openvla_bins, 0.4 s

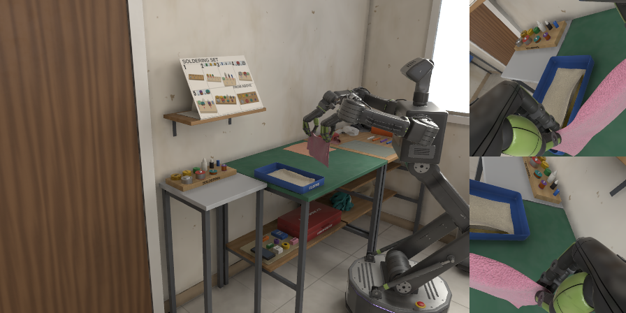R 416 -124 2067, 1 95 31, -100 3 -6, 0, tips 15 34 124, 21 47 125, 4 48 125, -12 47 121, -28 49 109. L 464 -88 1883, -1 95 31, 100 1 3, 0, tips 16 -36 126, 21 -50 125, 4 -49 127, -13 -47 122, -28 -49 109. Base. Camera 711, 0 -95 -31

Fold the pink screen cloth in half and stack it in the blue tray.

128 128 128 128 128 128 0 128 128 128 128 128 128 128 128 128 128 128 128 128 128 128 128 128 128 128 128 128 0 128 128 128 128 128 128 128 128 128 128 128 128 128 128 128 159 164 172
